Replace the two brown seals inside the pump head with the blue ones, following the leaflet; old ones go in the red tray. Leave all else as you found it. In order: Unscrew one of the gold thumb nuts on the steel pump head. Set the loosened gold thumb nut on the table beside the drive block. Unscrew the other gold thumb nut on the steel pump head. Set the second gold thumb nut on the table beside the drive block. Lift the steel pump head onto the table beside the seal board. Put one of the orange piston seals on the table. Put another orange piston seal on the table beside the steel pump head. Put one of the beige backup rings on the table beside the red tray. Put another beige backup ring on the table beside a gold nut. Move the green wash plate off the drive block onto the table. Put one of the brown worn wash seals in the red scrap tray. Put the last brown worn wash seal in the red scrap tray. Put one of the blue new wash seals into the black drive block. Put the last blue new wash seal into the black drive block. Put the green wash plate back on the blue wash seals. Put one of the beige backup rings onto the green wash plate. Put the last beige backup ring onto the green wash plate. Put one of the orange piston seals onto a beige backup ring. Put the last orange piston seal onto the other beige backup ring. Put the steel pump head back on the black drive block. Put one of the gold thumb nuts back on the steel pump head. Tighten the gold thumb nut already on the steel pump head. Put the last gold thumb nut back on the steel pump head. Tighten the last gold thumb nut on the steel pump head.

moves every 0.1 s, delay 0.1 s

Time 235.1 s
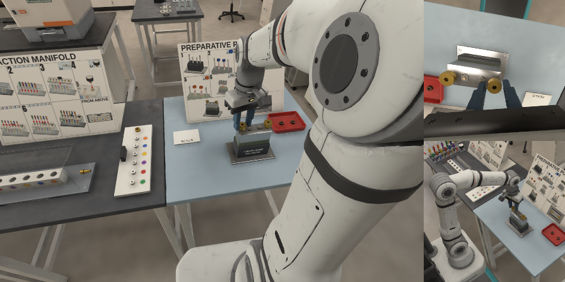C547 R521610364500600500420500439031e530514279

R500499500500438499500
R500500500500437499500
R500500500500437500500
R500500500499438500500
R500500500499438500500
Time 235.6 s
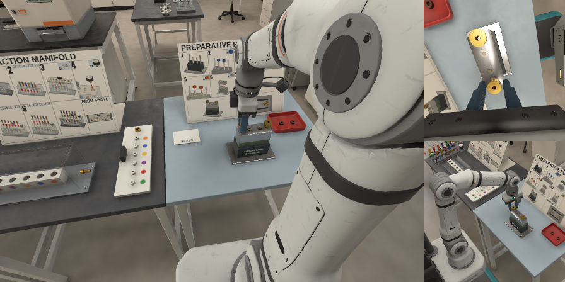C547 R521609364500600500520500402031e530514279

R500500500499438500500
R501499500500438500500
R500499500500438500500
R500500500500451500489
R500500500500475500500
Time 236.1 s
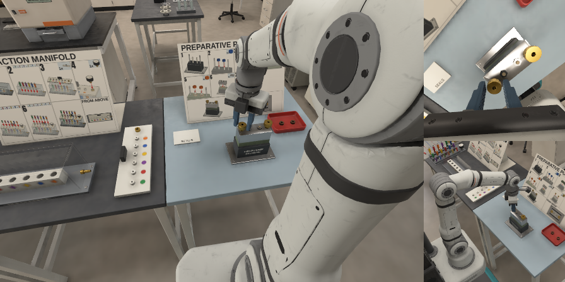C547 R521609364500600500596500473031e530514279

R500500500500493500500
hold
hold
hold
R500500500500514500500
R500500500500537500500
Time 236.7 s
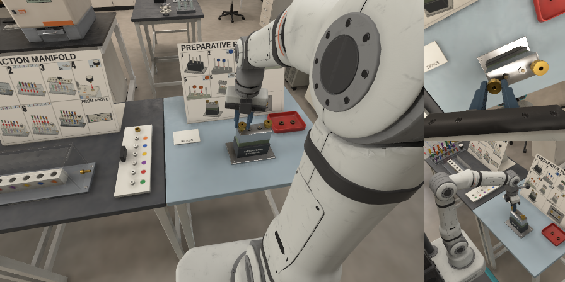C547 R521609364500600500599500484024e530514279

R500500500500555500500
R500500500501561500500
R500500500501562500500
R500500500501562500500
R500500500501562500500
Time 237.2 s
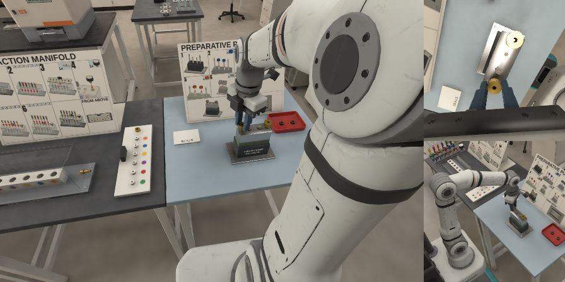C547 R521609364500600500541500409024e530514279

R500500500501562500500
R500500500501562500500
R500500500501562500500
R500500500501563500500
R500500500501563500500
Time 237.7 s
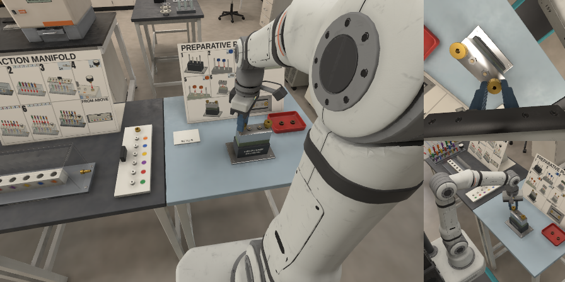C547 R521610364500600499436500423024e530514279

R500500500501562500500
R500500500501562500500
R500500500501562500500
R500500500501562500500
R500500500501562500500
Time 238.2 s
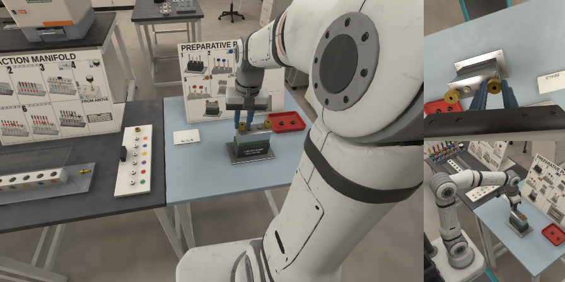C547 R521610364500600499403500524024e530514279

R500500500501562500500
R500500500501562500500
R500500500500562500500
R500500500500562500500
R500500500501563500500
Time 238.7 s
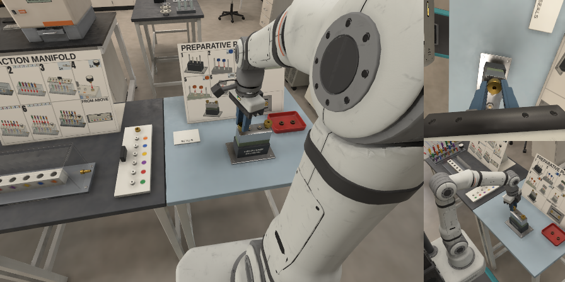C547 R521610364500600499478501598024e530514279

R500500500501563500500
R501500500501562500500
R500500500501562500500
R500500500501562500500
R500500500501549500500
